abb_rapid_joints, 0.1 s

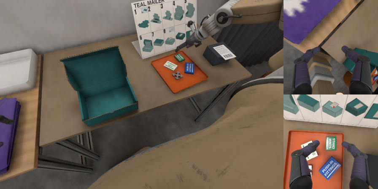R joints 99 73 -128 77 -30 1 -164, 468 -599 89, 51 -6 -86, -12 -99 0, 62, tips 0 -40 146, 0 39 147. L joints 109 49 -122 116 -48 -11 -82, 441 269 148, 37 -19 -91, 52 -77 37, 60, tips 0 39 146, 0 -38 146. Torso joints 534. Base. Head -34 57. Camera 76 -40 590, 44 -30 -84, -56 -83 0
T_ROB_R: MoveAbsJ [98.7,72.6,-128.3,76.9,-30.1,1.0,-164.4], vmax, fine, tool0;
T_ROB_R: g_MoveTo 61.5;
T_ROB_R: Set_thumb [0.0,-39.5,146.2];
T_ROB_R: Set_index [0.0,38.6,146.6];
T_ROB_L: MoveAbsJ [109.4,49.3,-122.4,115.6,-48.4,-11.3,-81.5], vmax, fine, tool0;
T_ROB_L: g_MoveTo 60.1;
T_ROB_L: Set_thumb [0.0,38.6,145.8];
T_ROB_L: Set_index [0.0,-38.1,146.3];
Set_torso [534.3];
Set_base [0.0,0.0,0.0];
Set_head [-34.3,57.3];

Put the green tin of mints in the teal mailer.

T_ROB_R: MoveAbsJ [92.0,69.9,-128.6,72.4,-23.6,3.0,-163.7], vmax, fine, tool0;
T_ROB_R: g_MoveTo 47.3;
T_ROB_R: Set_thumb [0.0,-35.5,145.2];
T_ROB_R: Set_index [0.0,32.6,145.6];
T_ROB_L: g_MoveTo 60.0;
T_ROB_L: Set_thumb [0.0,38.5,145.5];
T_ROB_L: Set_index [0.0,-38.4,146.3];
